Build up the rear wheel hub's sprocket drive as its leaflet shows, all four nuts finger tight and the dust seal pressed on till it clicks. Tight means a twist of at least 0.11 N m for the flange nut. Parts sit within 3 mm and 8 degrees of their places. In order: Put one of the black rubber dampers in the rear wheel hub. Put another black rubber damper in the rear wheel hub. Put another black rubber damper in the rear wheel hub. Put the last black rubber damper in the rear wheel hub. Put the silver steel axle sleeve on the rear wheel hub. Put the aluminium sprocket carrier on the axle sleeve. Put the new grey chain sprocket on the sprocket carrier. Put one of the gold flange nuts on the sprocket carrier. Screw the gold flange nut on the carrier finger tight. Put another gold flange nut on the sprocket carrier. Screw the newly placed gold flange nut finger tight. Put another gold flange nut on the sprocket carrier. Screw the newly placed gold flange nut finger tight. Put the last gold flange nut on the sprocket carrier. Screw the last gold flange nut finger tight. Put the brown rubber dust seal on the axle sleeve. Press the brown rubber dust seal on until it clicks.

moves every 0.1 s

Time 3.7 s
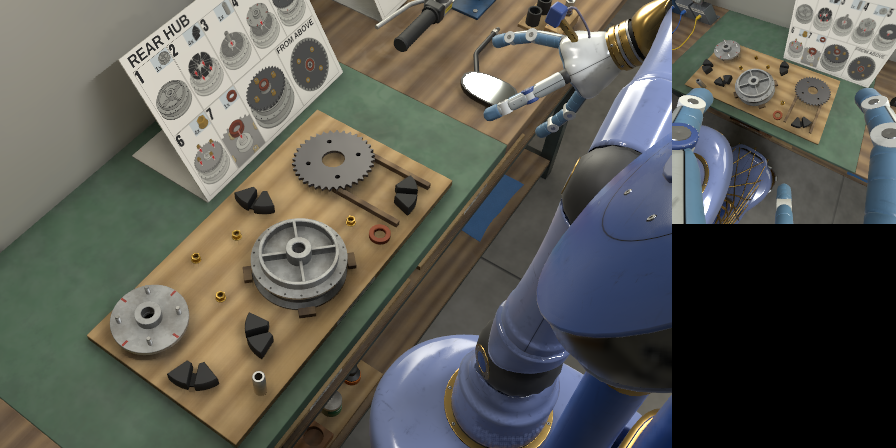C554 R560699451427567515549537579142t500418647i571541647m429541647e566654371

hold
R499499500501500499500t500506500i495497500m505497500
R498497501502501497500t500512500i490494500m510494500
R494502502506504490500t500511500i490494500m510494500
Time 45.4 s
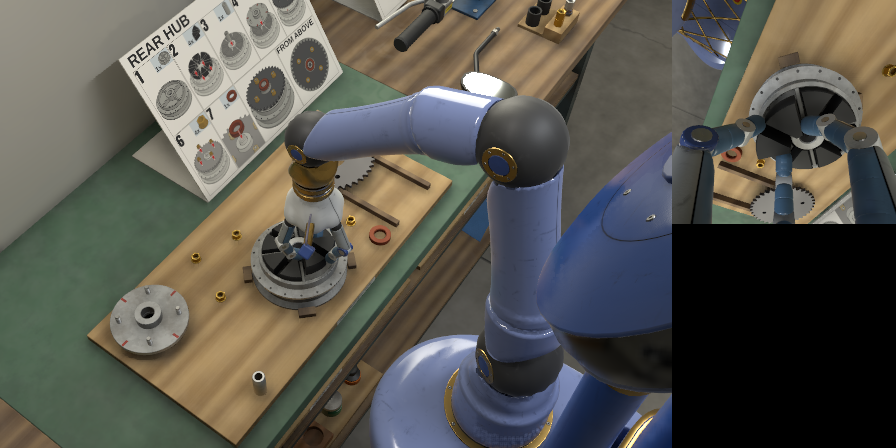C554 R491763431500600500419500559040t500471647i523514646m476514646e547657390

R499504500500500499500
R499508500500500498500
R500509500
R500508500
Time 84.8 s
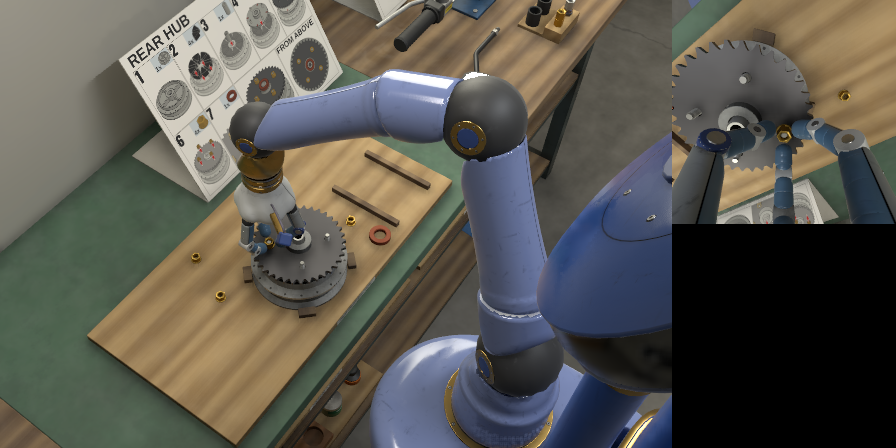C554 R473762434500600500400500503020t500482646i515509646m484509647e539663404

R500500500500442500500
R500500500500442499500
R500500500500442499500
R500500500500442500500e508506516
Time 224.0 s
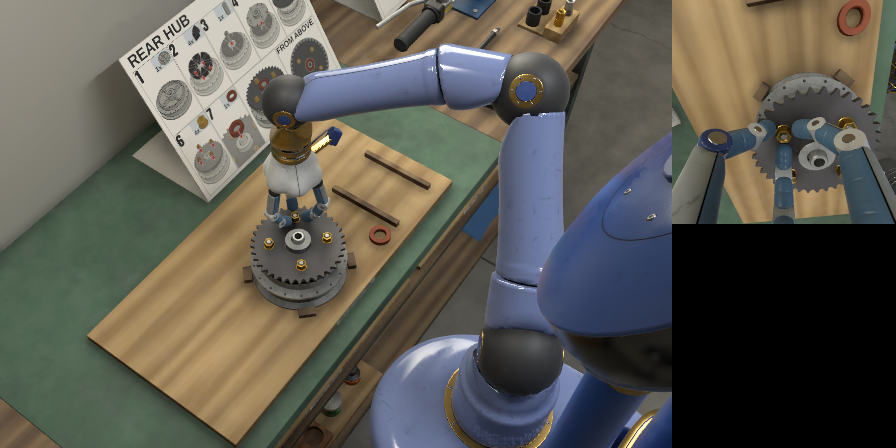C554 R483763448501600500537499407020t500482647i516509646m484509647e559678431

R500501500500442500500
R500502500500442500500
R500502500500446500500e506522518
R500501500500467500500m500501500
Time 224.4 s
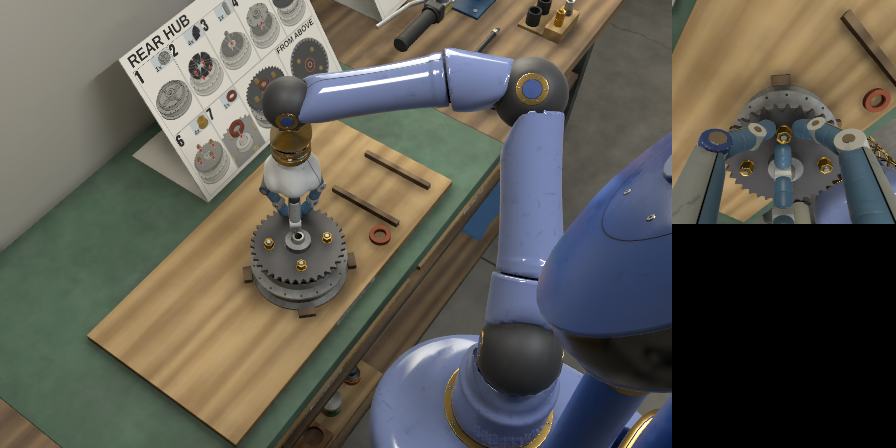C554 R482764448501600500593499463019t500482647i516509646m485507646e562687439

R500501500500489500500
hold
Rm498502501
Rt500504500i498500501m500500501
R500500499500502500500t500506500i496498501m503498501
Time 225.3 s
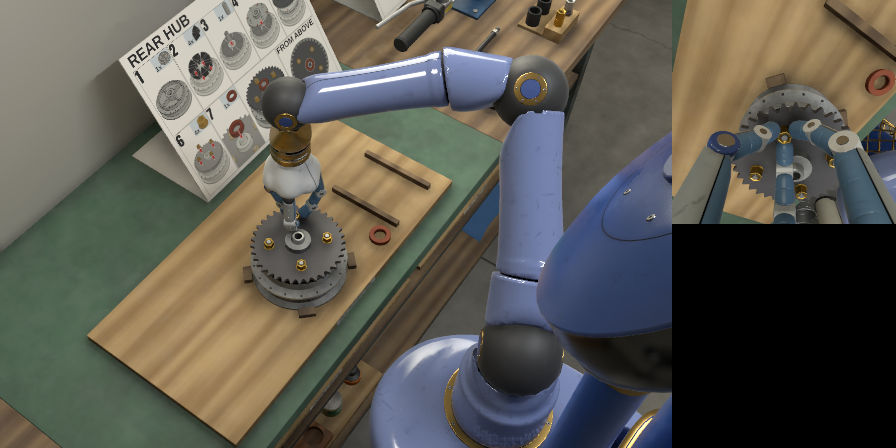C554 R482764447501600500574499433012t500487647i513507647m489508647e561684436

R501500500500558500500t500508496i491496495m508494495
R500500500500558500500t500512494i487494492m513492492e492483483
R500500499500558500500
R500499500500558500500m512493493
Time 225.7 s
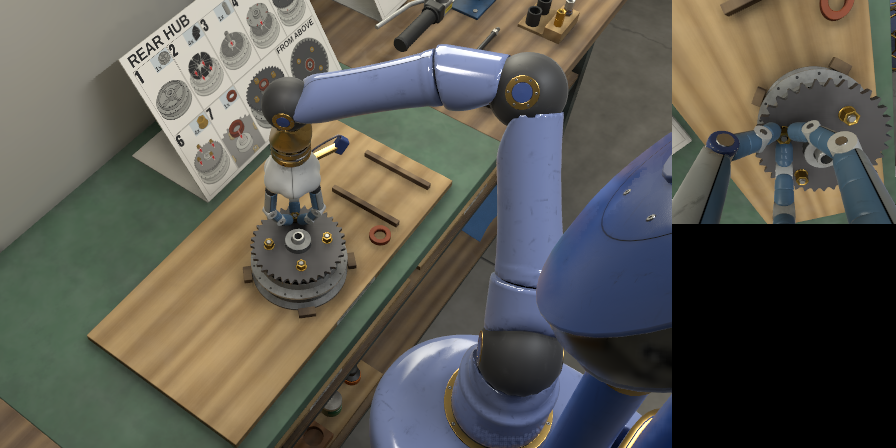C554 R482764447501600500495500400009t500488647i511507646m489506646e557676428

R500499499500558500500
R500499499500557500500e490488484
R500499500500557499500
R500499500500557500500i490493494
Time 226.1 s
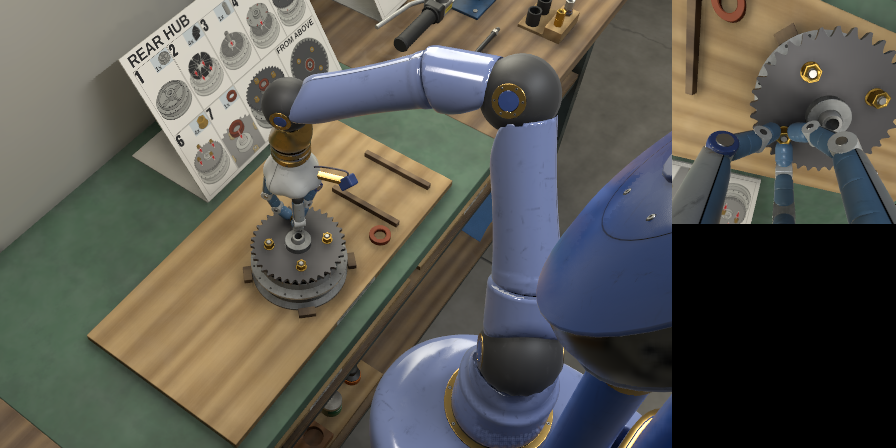C554 R482764448501600499419500441009t500488646i511507646m489506646e552670421

R500499499500558500500
R500499500500558500500
R500499500500557500500e491494488
R500499499501557500500
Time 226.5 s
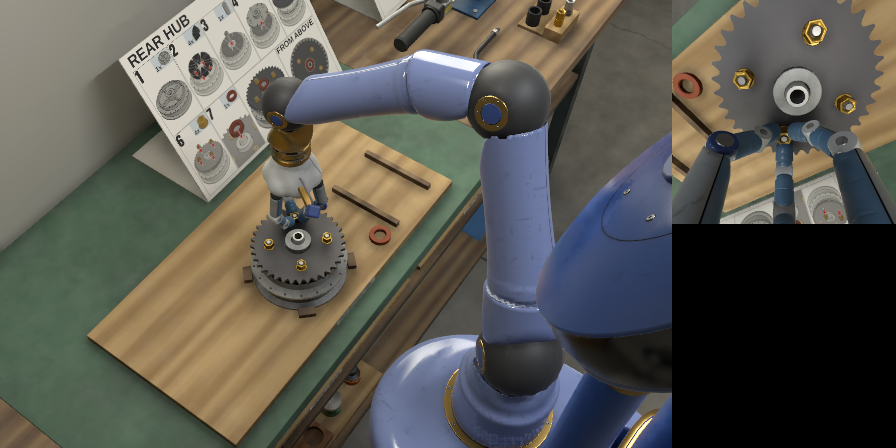C554 R482764447501600499403501525009t500488646i511506646m489507646e547666414

R500499500500558500500
R500499500500558500500
R500499500500558500500e493497491
R500499500500557500500
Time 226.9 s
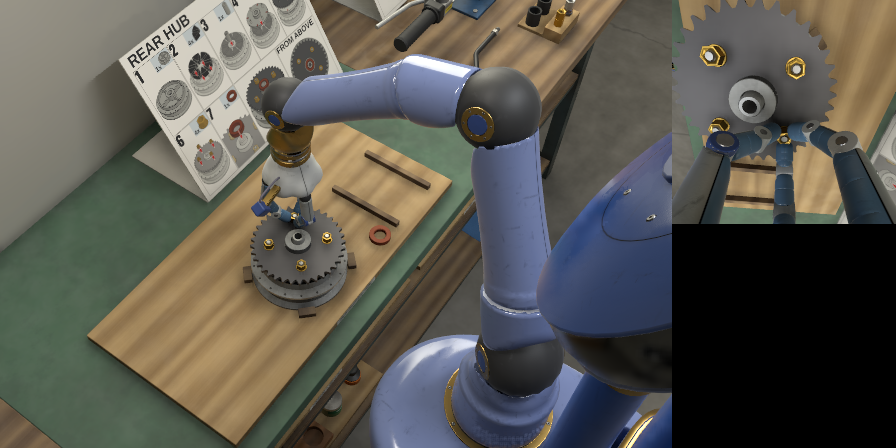C554 R482764447501600499458501591009t500488646i511506646m489507646e544664409

R501499500501558500500
R501499500501558499500
R500499500500558500500
R500499500500557500500t500510495i488493493m511491493e496499495
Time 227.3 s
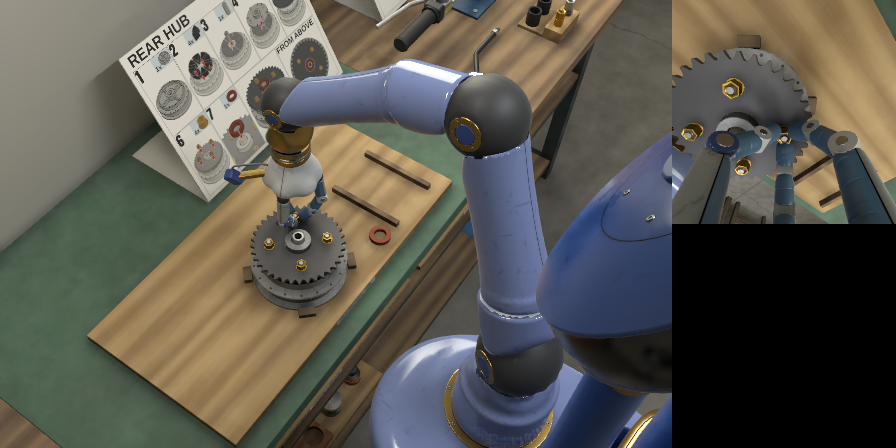C554 R483764447501600499534500594009t500488646i512506646m490507646e540663405

R500499500501557500500
R500500500501558500500
R500499500500558500500
R501499500500558500500
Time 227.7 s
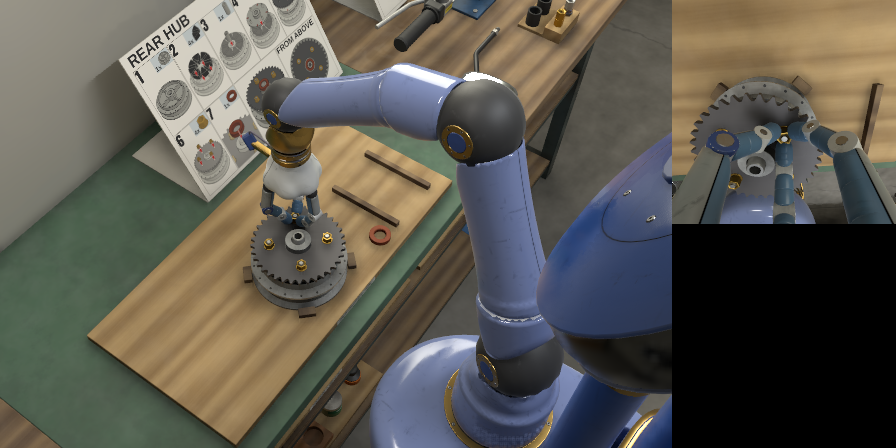C554 R482764447500600499597500522009t500488646i511506646m489506646e538663402

R501499500501554499500
R500499500500533499500
R500500500500511500500
Rt500509496i490494494m510493494
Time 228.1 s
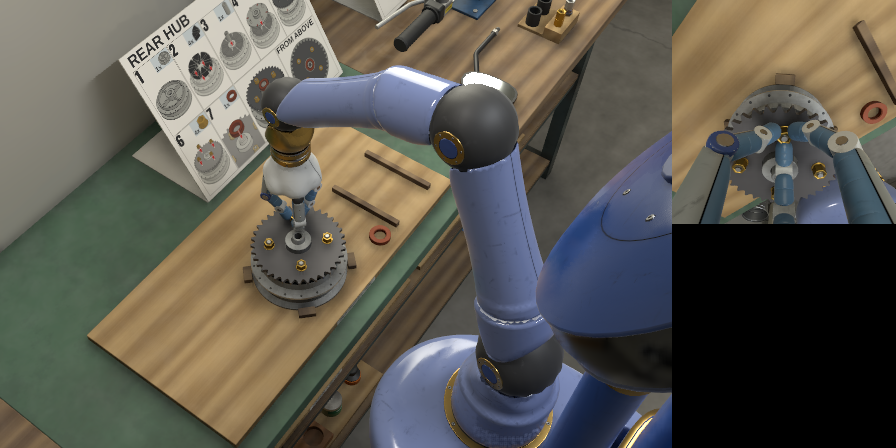C554 R482764447501600500596499471009t500488646i511506646m489506646e536662400

Rt500507497i492495496m508494496
Rt500505498i494496497m506496497
R500499500500498500500t500502499i498499499m502498499
R500498500500493500500t500499500i501500500m500500499
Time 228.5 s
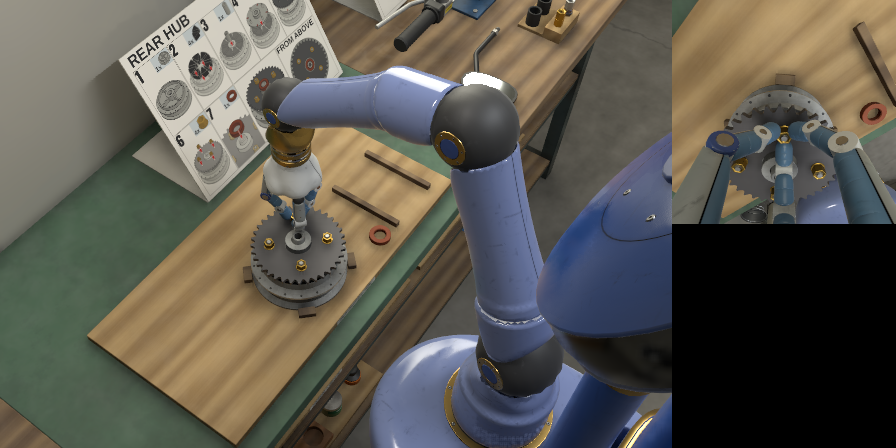C554 R482764447500600500596499472010t500487647i512507647m489507647e536662400

R500498500500475500500i501500500m499500500
R500497500500457500500t500498499i501501499m499501499e506500506
R500498500500449500500t500498500i502501500m498501500
R500499500500447500500t500497500i503501500m498502500
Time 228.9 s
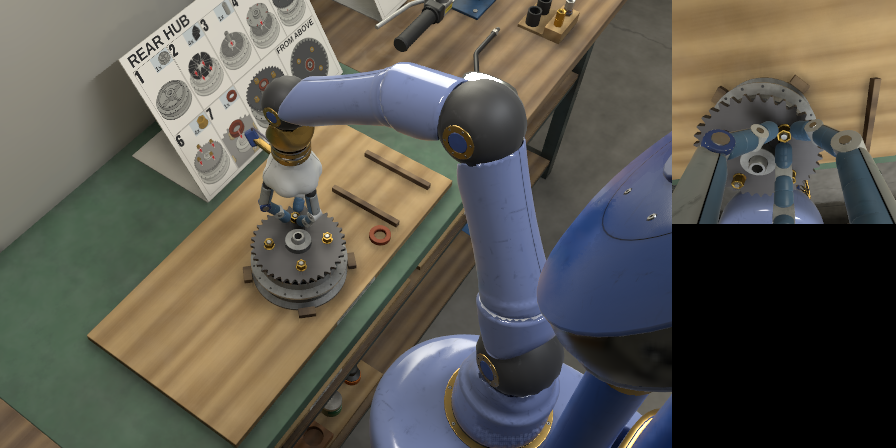C554 R482763447501600500593499537016t500484646i514508646m486507646e538662402

R500499500500448500500i502501500m498502500
R500499500499448500500t500498500m499501500
R500500500499447500500e507502509
R500500500500447500500m499500500
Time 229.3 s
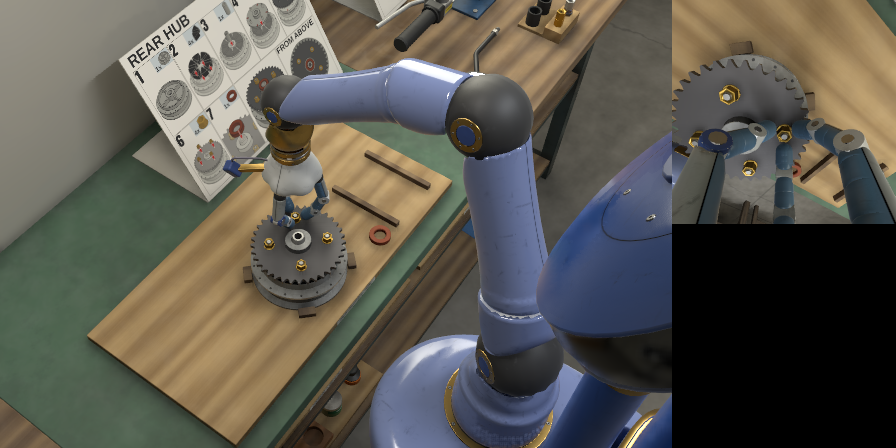C554 R482763447501600500537500593019t500482647i515509646m485509646e541663405

R501500500500447500500
R500500500500448500500
R500500500499448500500
R500500500499448500500e508504510
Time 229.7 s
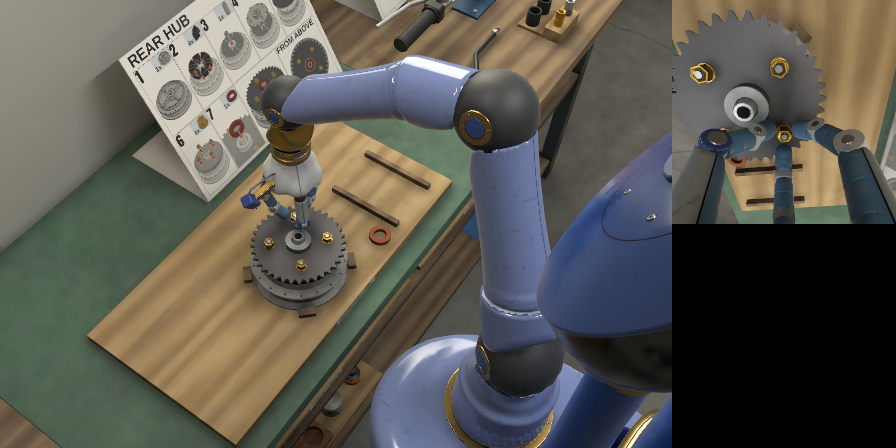C554 R482763447501600500468501595020t500482647i515509646m484509646e543664407

R500500500500447500500
R500500500500447500500
R500500500500447500500
R500500500500451500500e508505512
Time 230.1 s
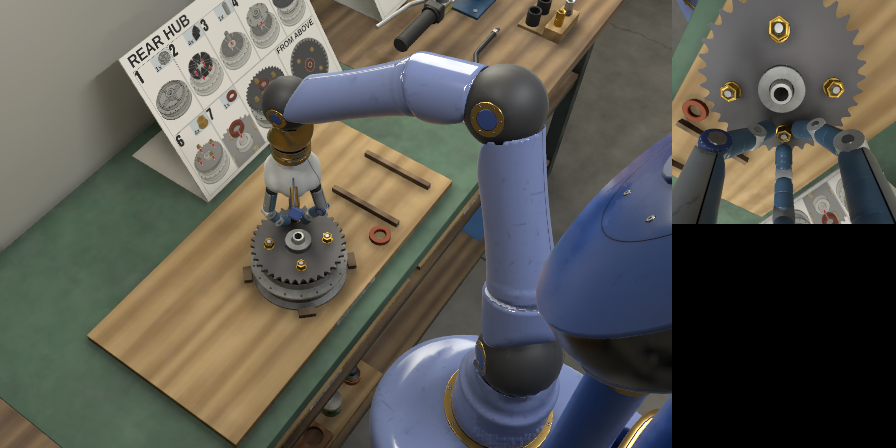C554 R482763447501600500406501533020t500482647i515509646m484509646e546665411

R500500500500470500500
hold
hold
hold
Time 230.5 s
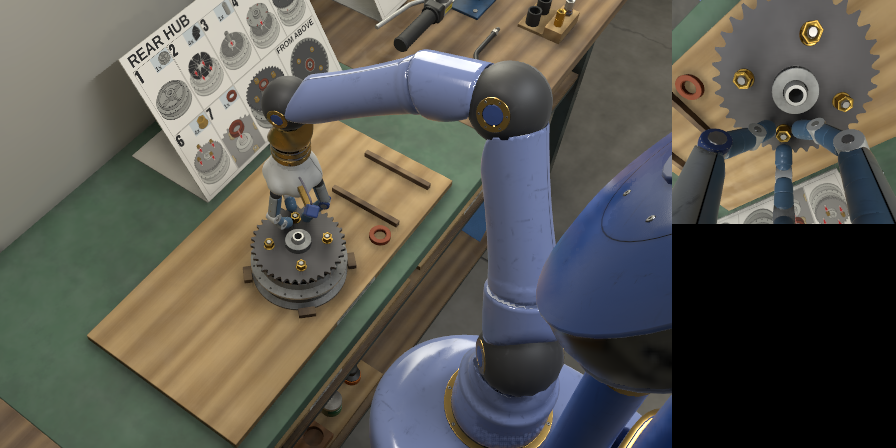C554 R482763447501600500401501517020t500482647i515509646m484509646e548666414

R500499500500499500500t500503500i498499500m502499500
R500499499500497500500t500505500i496498500m504498500
Rt500505500
R501500500t500505500i496498500m504498500
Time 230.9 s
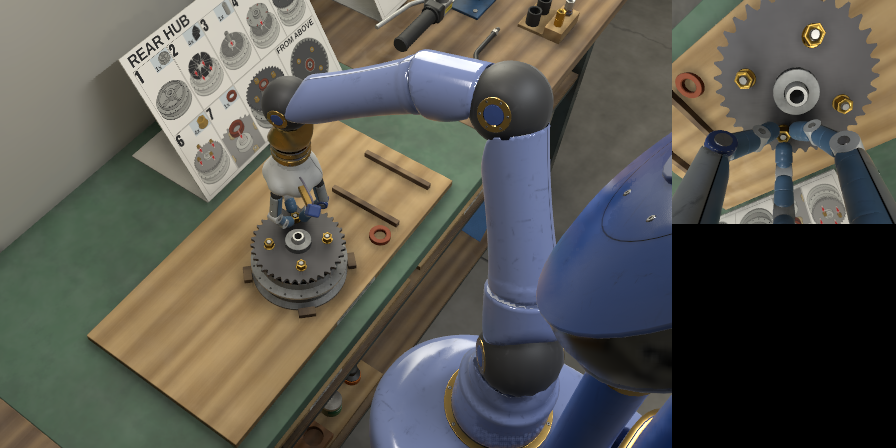C554 R482763447501600500401501514013t500486647i513507647m487507647e548666413

Rt500501500i499500500m501500500
R500501500t500509495i489494493m511493493
R500502500t500514491i482489488m519488487
R500503500500504500500t500517490i480488486m521487485
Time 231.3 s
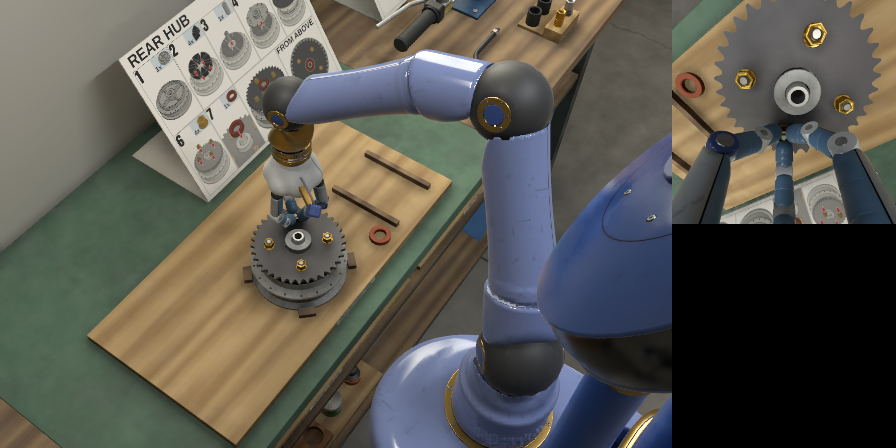C554 R483763447500600500401500515003t500491644i507504644m491505644e548666413

R500503500500522500500t500514492i484490489m518489488
R501504500499541499500t500508496i486492491m515492491
R501504500499550499500t500509495i486492490m516491490
R501504500500552500500t500510494i485491489m516491489
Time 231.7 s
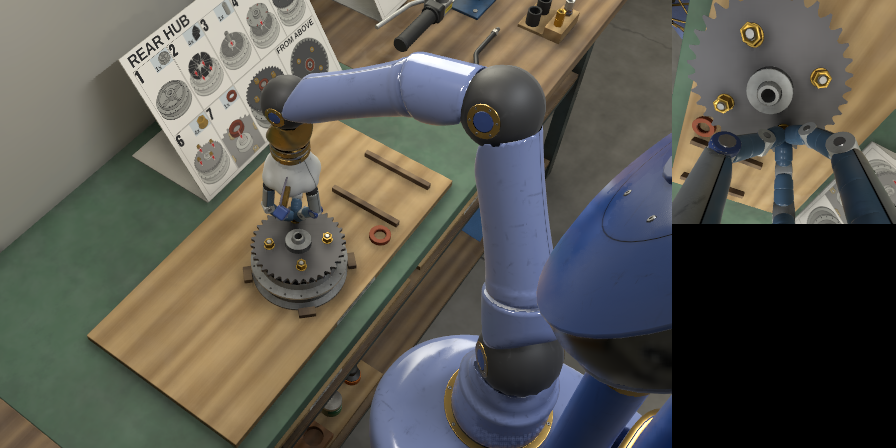C554 R482763447501600500421501561001t500493643i507504644m491505644e545665411

R501504499500552500500i484491488m517490488
R501504499500552500500t500512493i483490487m518490487e494498495
R501504499500552500500i482490487m519489487e495499496
R501504499500548500500t500513492i481489486m520489485
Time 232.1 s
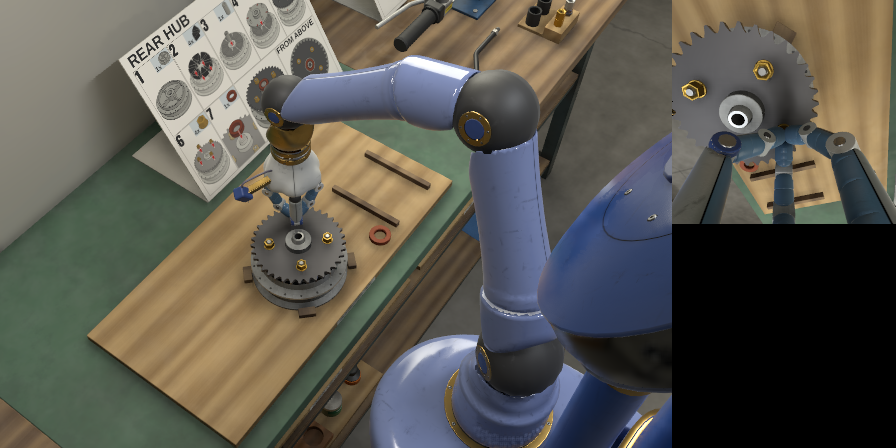C554 R482763448500600500496500600001t500493643i508504644m491505644e543663407

R501504499500530500500t500514492i480489485m521488485
Rt500514491i479488484m522488484
Rt500515491i478488483m523487483
Rt500516490i477487482m524486482
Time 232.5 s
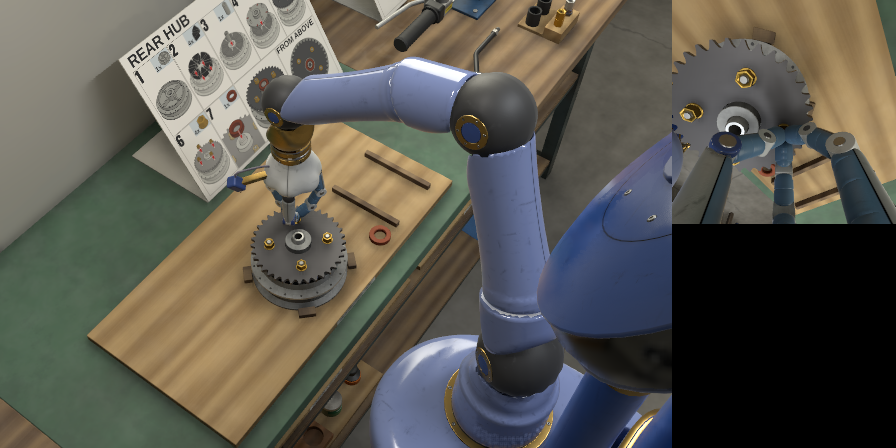C554 R482763448500600500514500599001t500493643i507504644m491505644e542663406

R501505499499503499500t500517489i477487481m524486481
R501505499499517499500i476486480m525486480
R501505499500530500500t500518488i475486479m526485479
R501504499500532500500t500519487i474485478m527485478
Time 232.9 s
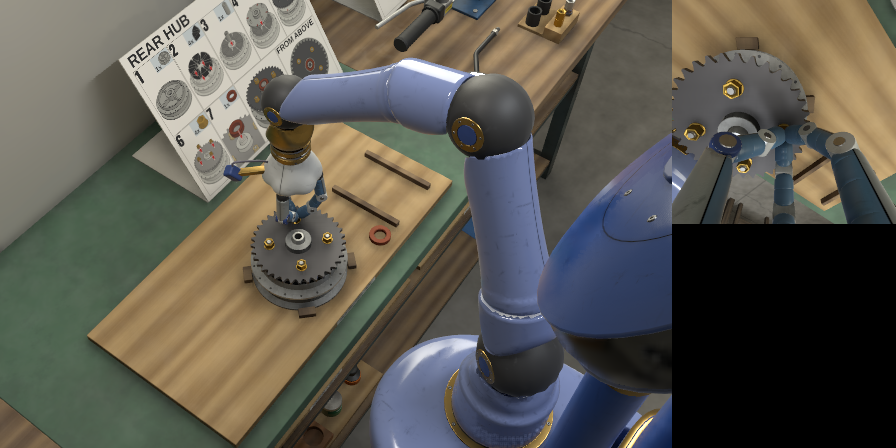C554 R482763448500600500542500591001t500493643i507504644m491505644e541663405

R501504499500527500500
R501505499500516500500
hold
hold
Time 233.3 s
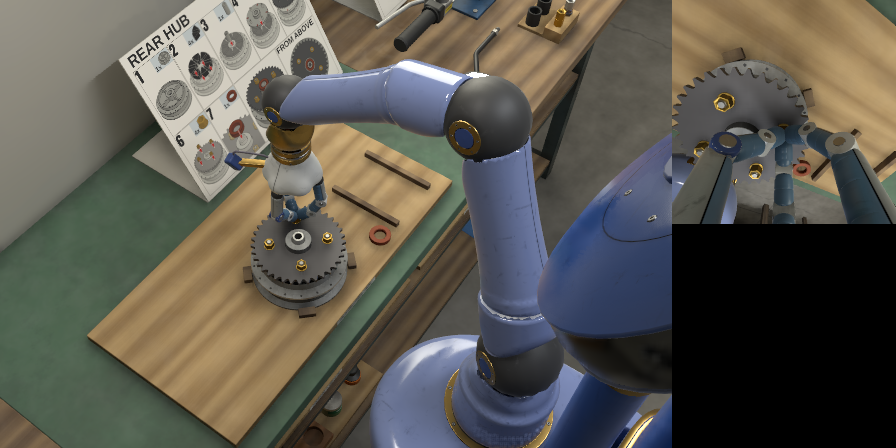C554 R482763448500600500559500581001t500493643i507504644m491505644e540663404

R501505499500516499500
R501505499500532499500
R501505499500533500500
R501505499500527500500
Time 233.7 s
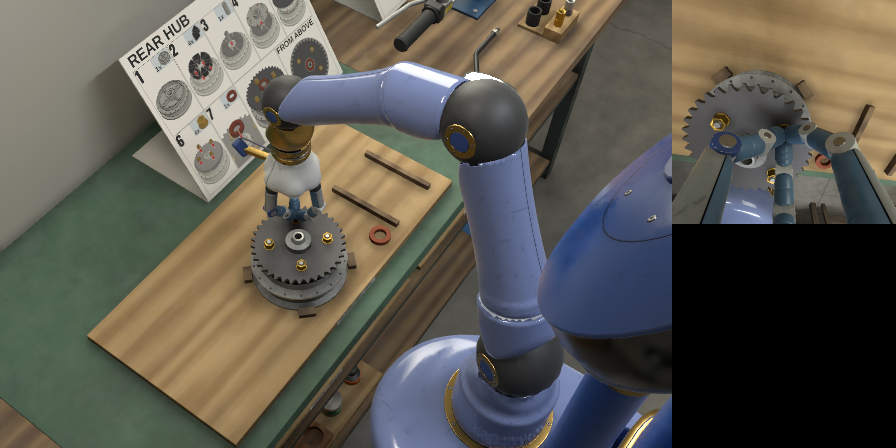C554 R483763448501600500586499552001t500493643i508504644m491505644e539662402

R501504499499516500500
hold
hold
R500502499t500518487i474486478m526485478
R501499499t500512492i481490486m519489486
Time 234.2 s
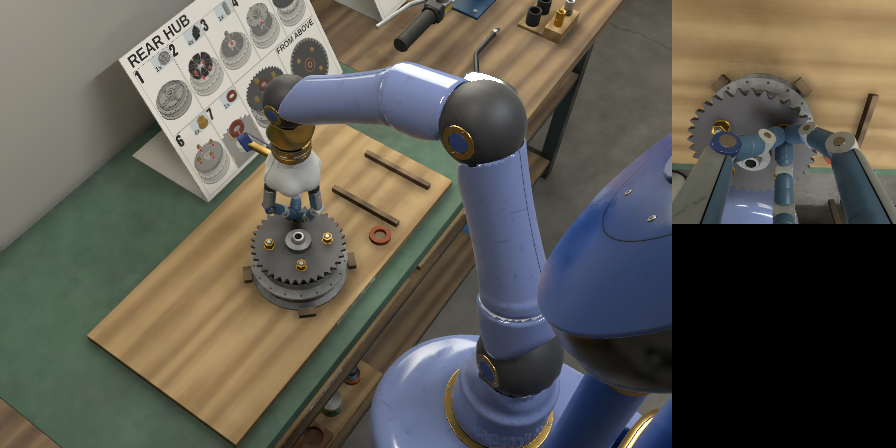C554 R483763448501600500590500544001t500493643i508504644m492505644e538662402

R504492499500500500500t500499499i496498496m505497496
R510487500500497500500t500490503i507505502m494504502
R528489504500489500500t500489503i509506503m491505503
R545497508500482500500t500491503i509506504m491505504
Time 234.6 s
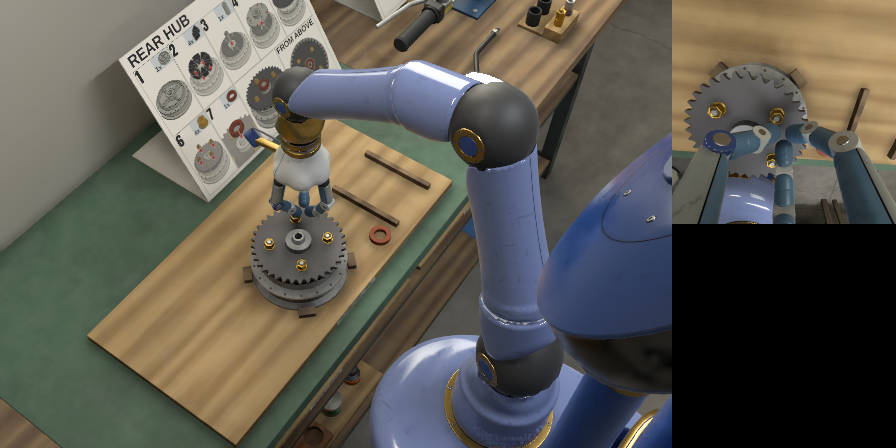C554 R486759448500600500587500549006t500488645i509505644m491505644e542660399

R553508509500478500500m495503502
R554518509500477499500
R549527508500479499500
R541532507500483499500
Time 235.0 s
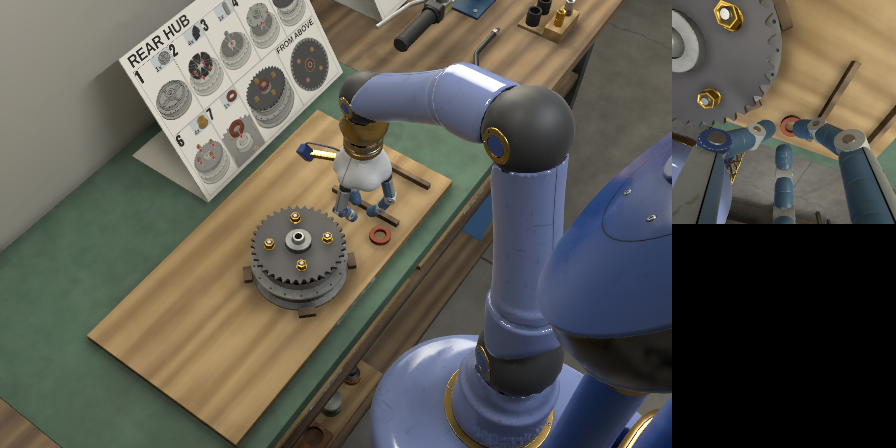C554 R512766452500600500564500577021t500482647i516509647m484509647e550658396

R525528504500490499500e506504514
R511520502500495500500
R503510500
hold
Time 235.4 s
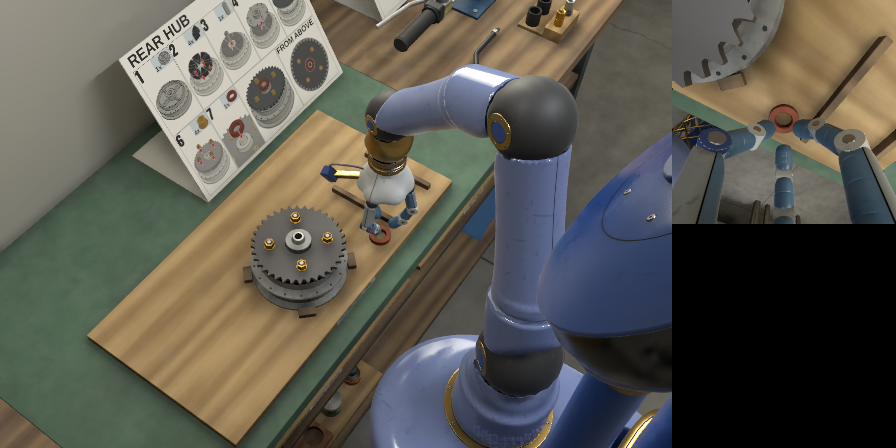C554 R519775453500600499556500583021t500482647i516510647m484509647e551660401

hold
hold
R500501501t500497500i502501500m498501500
R500502500t500492500i507504500m493504500
R500505500t500488500i510506500m490506500
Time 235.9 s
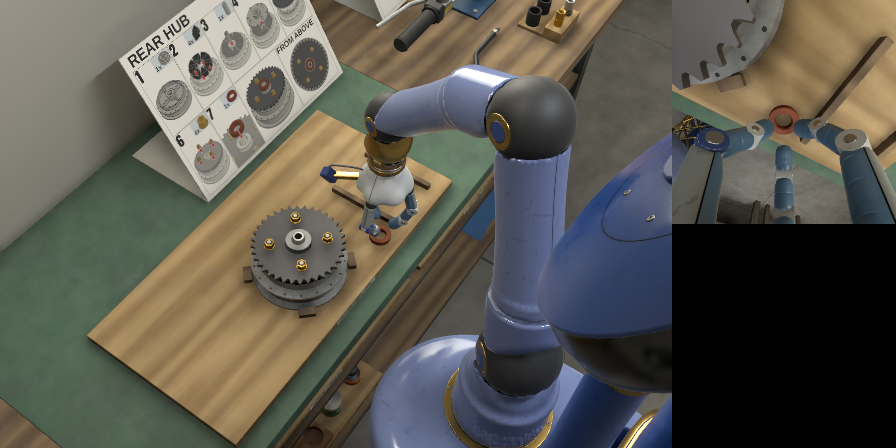C554 R519776453500600500556500583026t500479647i518511647m482510647e551660401

R499507499m491505500
R499510500
R500511500
R500510500
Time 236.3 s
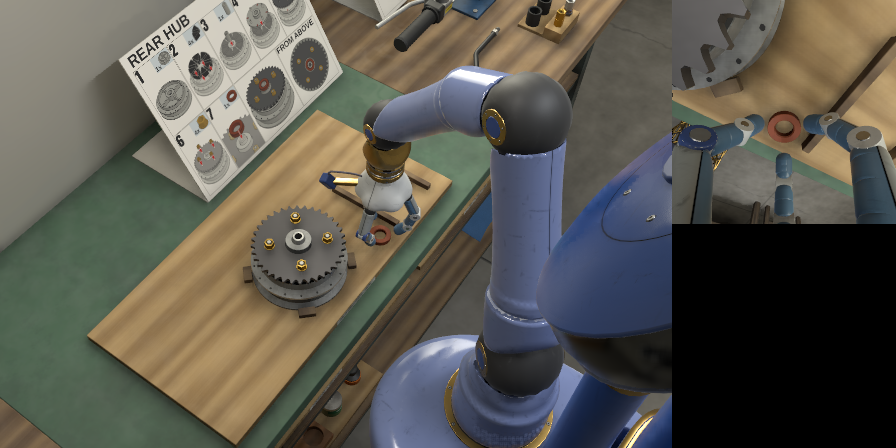C554 R518779453501600500556500583045t500469647i526515647m474515647e550661404

R500508500
R500506500
R500503499
R500501499
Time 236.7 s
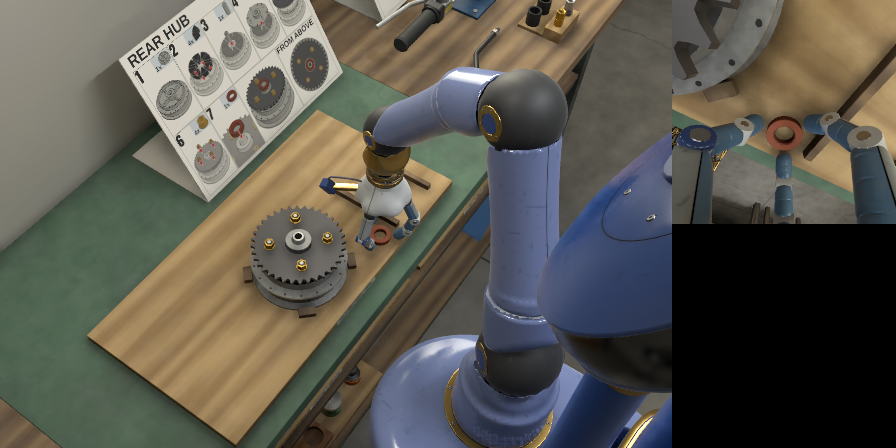C554 R518783453501600500556500583046t500469647i527516647m473515647e550662406

R500500500
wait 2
Rt500505500i495497500m505497500
hold
Rt500505500
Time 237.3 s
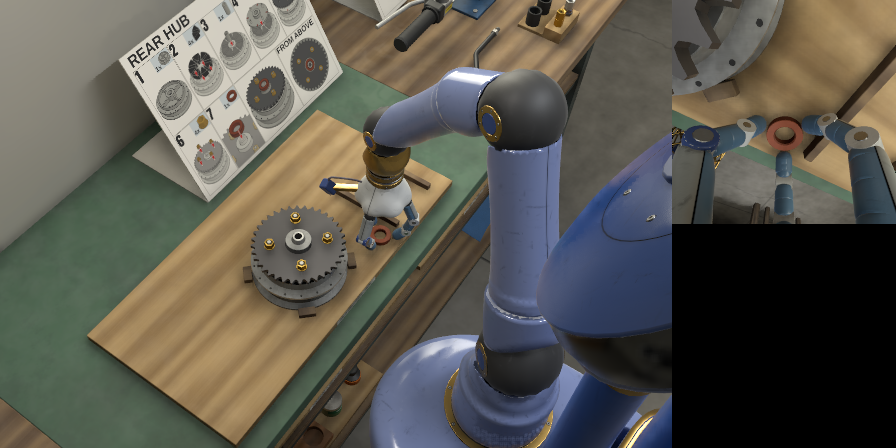C554 R518783453500600500556500583039t500473647i524514647m476514647e550662406

Rt500505500i495497500m505497500
Rt500505500i499499500m501500500
Rt500501500i498499499m502499499
Rt500504498i493496497m507496497
Rt500506497i490494496m510494496
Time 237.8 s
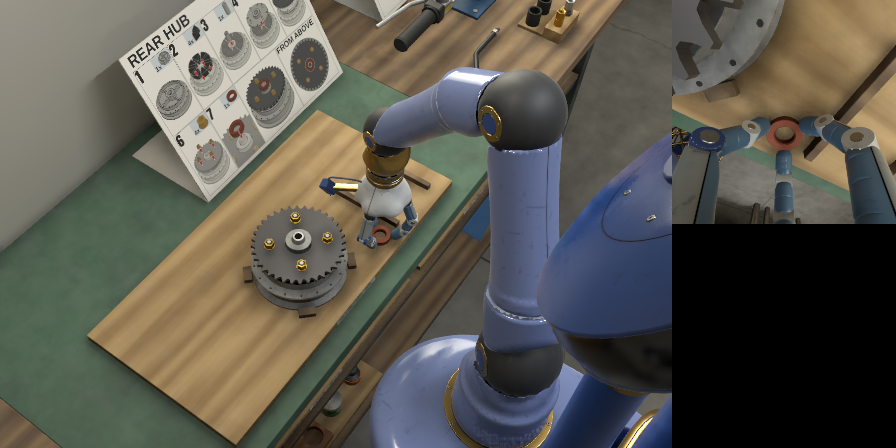C554 R518783453500600500556500583034t500476647i522513647m478513647e550662405

hold
R500499500
R500494500
R500488500t500504498i493497497m507497497
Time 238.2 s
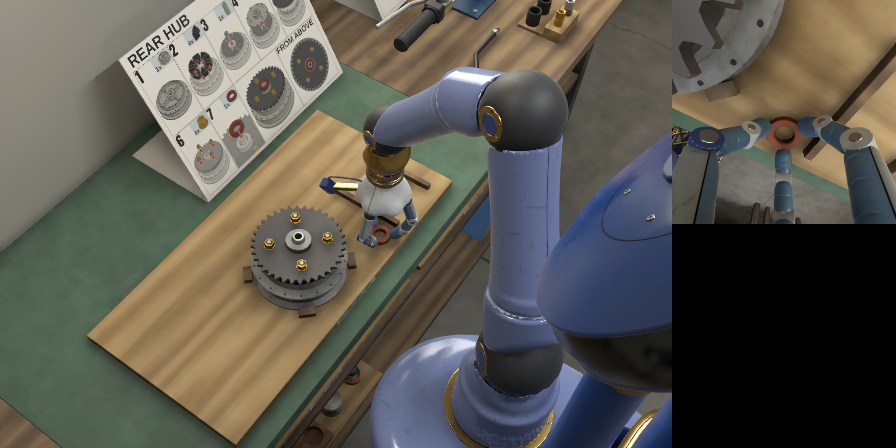C554 R518782453501600500556500583032t500476646i521512647m479511647e550661405

R497478499i493496497
R492465496t500503500i496498499m504498499
R483459491500501500500t500498502i503502503m497502503
R472461486499502500500t500500502i501500503m499500503
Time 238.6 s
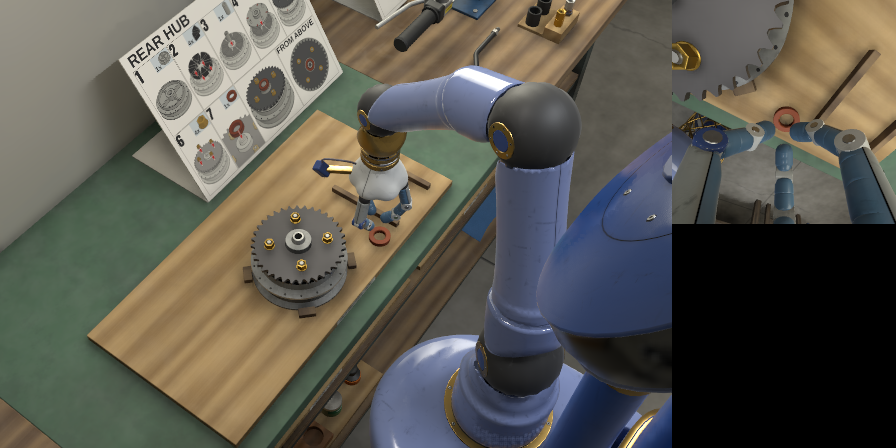C554 R514768451500600500557500582017t500481645i513508644m486508644e551658395

R461467481499502499500t500502501i500500502m500500502
R456475478500502499500t500504501i497498501m503498501
R470487485500502500500t500504500i496498500m504498500
R489497495t500504500i496498500m504498500
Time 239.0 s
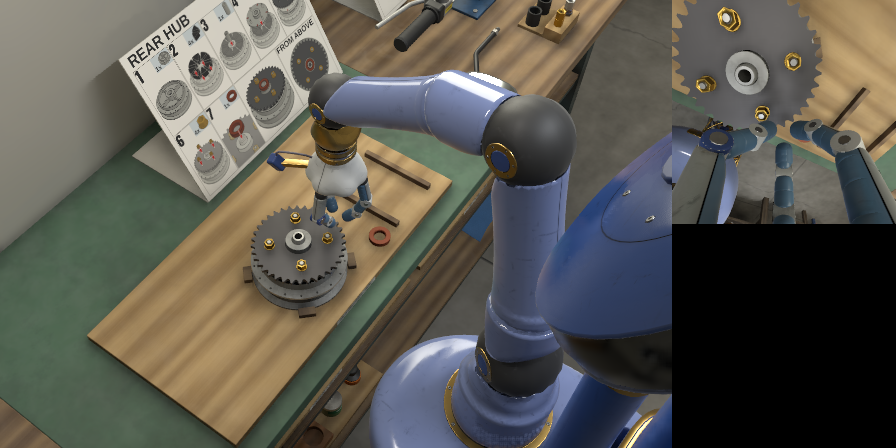C554 R499757443501600501559499581016t500483647i514508647m486508647e549657391

Rt500505500i495497500m505497500
R500500500t500505500i496497500m504497500
Rt500505500i495497500m505497500
Rt500505500i495497500m505497500
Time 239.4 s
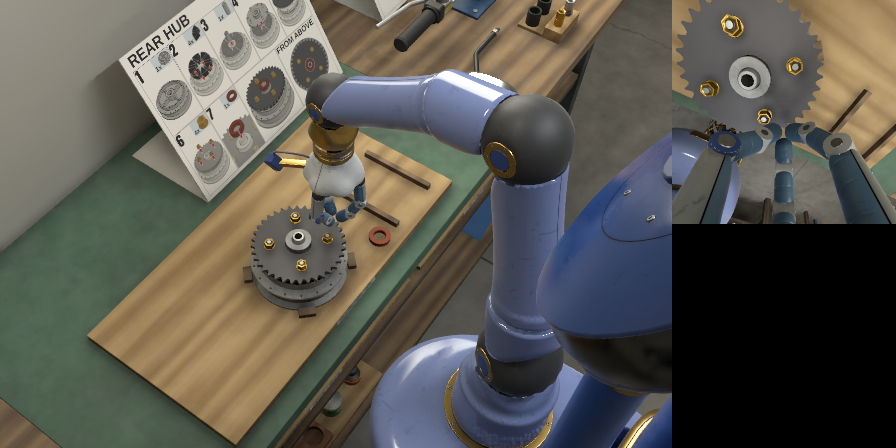C554 R498757443501600500559500580004t500489647i508505647m492505647e548657391

Rt500503500i497499500m503499500
R503499501t500493500i507504499m494504499
R508497504t500487500i512507499m488507499
R519505509t500483499i516509499m484509499
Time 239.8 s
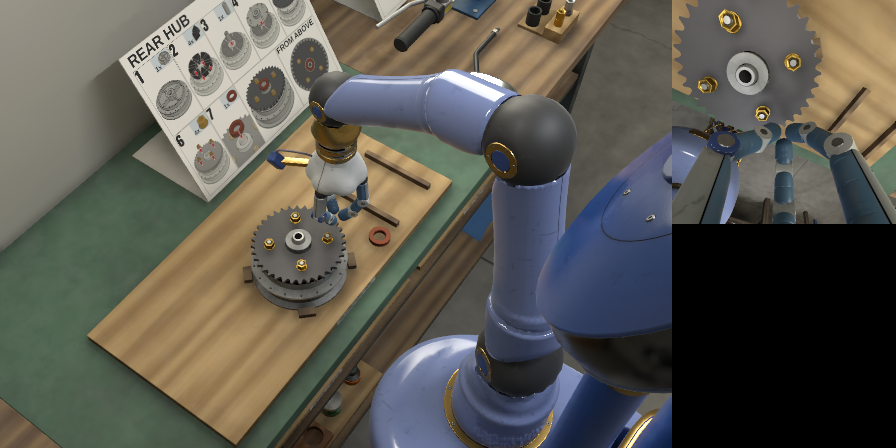C554 R500757444501600500559500581011t500485647i511506646m489506646e549657391

R531519514t500484500i516509500m484509500
R536530517
R535536516
R526532512
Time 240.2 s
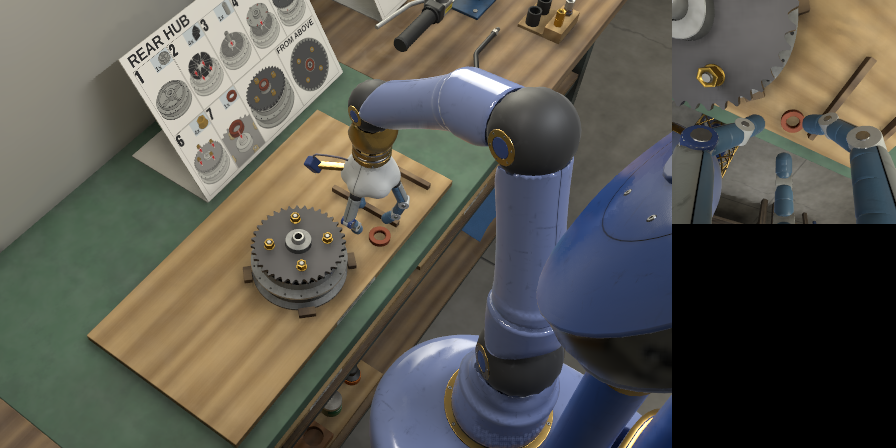C554 R513766450501600499559500580043t500470647i526515646m474515646e551658396

R515523506
R506514502
hold
hold
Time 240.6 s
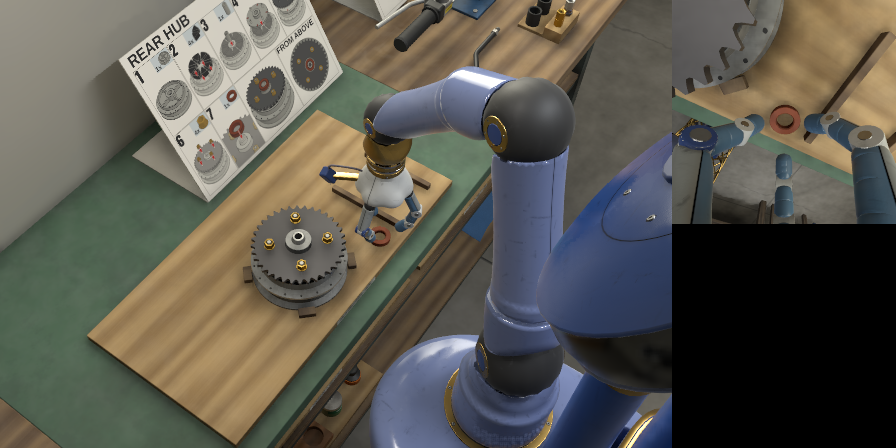C554 R518776452501600500559500580046t500469647i527515646m473515646e550659400

hold
R500500500
R500505500
R499510501
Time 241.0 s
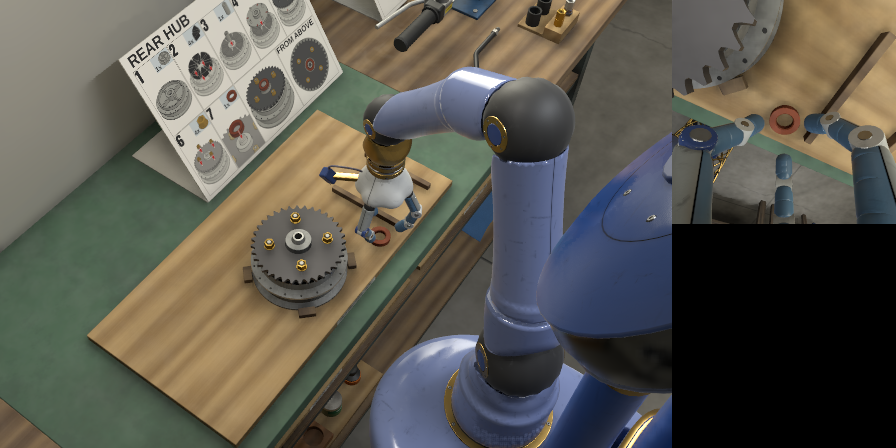C554 R518776452501600500559500581046t500469647i527515646m473515646e550660400

R499512501
R499511500
R500510500
R500510500
